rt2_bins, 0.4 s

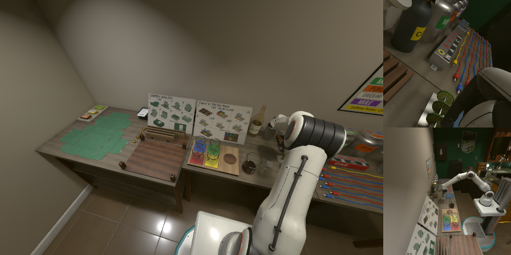R 674 -326 90, -1 -4 -100, 0 -100 4, 4, tips 22 47 176, 23 84 178, 9 62 106, -14 57 94, -30 55 85. Base. Camera 22 175 817, 70 17 -69, 24 -97 0

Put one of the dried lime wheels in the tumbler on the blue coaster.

0 130 124 107 128 128 128 247 128 128 128 128 128 128 128 128 128 128 128 128 128 128 128 128 128 128
